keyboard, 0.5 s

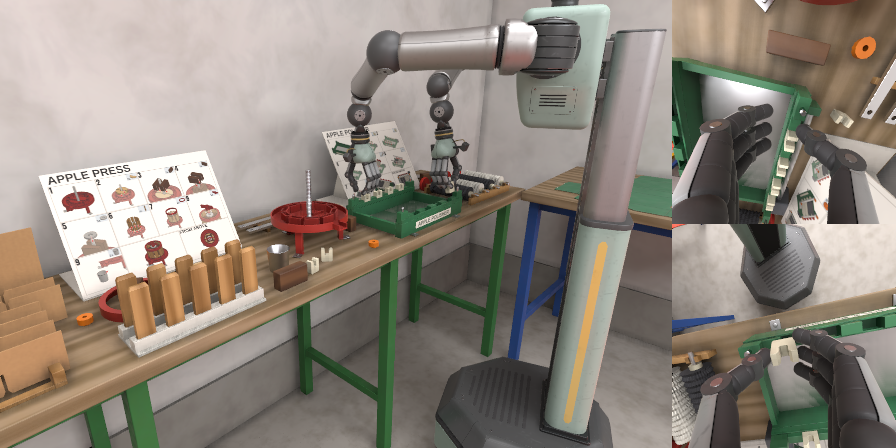R 373 380 1441, 15 98 -14, -80 3 -60, 26, tips 0 -22 144, 23 18 146, 0 22 147, -23 18 146. L 80 383 1399, 4 100 -1, -80 4 60, 27, tips 0 23 145, 23 -21 147, 0 -22 146, -23 -22 147. Base. Camera 499, 0 34 94, 100 1 0

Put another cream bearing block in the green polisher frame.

R> s3 e1 x15 L> a39 r10 s105 j1
